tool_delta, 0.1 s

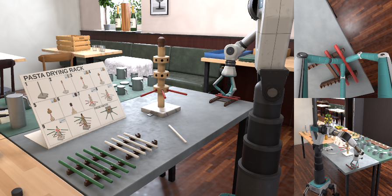R 469 475 1508, -8 99 -9, 98 6 -20, 5, tips 0 -6 167, 13 8 167, -5 2 167. Base. Camera 470, 0 29 96, 100 1 0

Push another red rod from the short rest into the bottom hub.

R499500498500500501495t500506496i492495496m507497496 B500500500
